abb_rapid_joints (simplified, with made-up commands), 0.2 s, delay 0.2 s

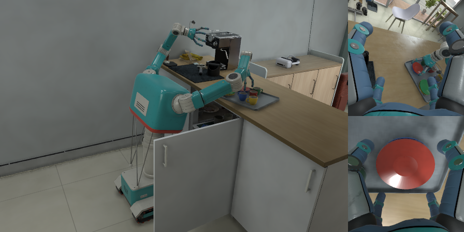R joints 120 45 -71 57 101 -108 -17, 606 -183 900, 4 1 -100, 51 86 3, 114, tips 0 -64 123, 63 0 123, 0 63 123, -64 0 123. L joints 116 68 -28 108 -103 82 30, 491 163 1180, 84 -48 -24, 10 -31 95, 120, tips 0 67 123, 66 0 123, 0 -66 123, -67 0 123. Torso joints 158. Base. Camera -829 -1702 1618, 45 78 -43, 87 -49 3
T_ROB_R: MoveAbsJ [119.8,44.9,-70.6,57.5,101.1,-107.7,-17.4], v10, fine, tool0;
T_ROB_R: g_MoveTo 114.2;
T_ROB_R: Set_thumb [0.0,-64.2,123.1];
T_ROB_R: Set_index [63.4,0.0,123.1];
T_ROB_R: Set_middle [0.0,63.4,123.2];
T_ROB_R: Set_ring [-63.9,0.0,123.0];
T_ROB_L: MoveAbsJ [115.7,68.2,-27.8,107.7,-102.7,82.1,29.9], v10, fine, tool0;
T_ROB_L: g_MoveTo 119.7;
T_ROB_L: Set_thumb [0.0,66.7,123.1];
T_ROB_L: Set_index [66.3,0.0,123.4];
T_ROB_L: Set_middle [0.0,-66.3,123.1];
T_ROB_L: Set_ring [-66.7,0.0,123.3];
Set_torso [157.8];
Set_base [0.0,0.0,0.0];

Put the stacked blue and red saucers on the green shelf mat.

T_ROB_R: MoveAbsJ [117.5,44.0,-70.7,57.4,101.2,-107.6,-17.4], v50, fine, tool0;
T_ROB_R: g_MoveTo 114.7;
T_ROB_R: Set_thumb [0.0,-64.4,123.0];
T_ROB_R: Set_index [63.5,0.0,123.0];
T_ROB_R: Set_middle [0.0,63.8,123.1];
T_ROB_R: Set_ring [-63.9,0.0,122.8];
T_ROB_L: g_MoveTo 119.9;
T_ROB_L: Set_thumb [0.0,66.7,123.2];
T_ROB_L: Set_index [66.6,0.0,123.3];
T_ROB_L: Set_middle [0.0,-66.7,123.0];
T_ROB_L: Set_ring [-66.3,0.0,123.2];
Set_base [0.1,0.0,0.0];
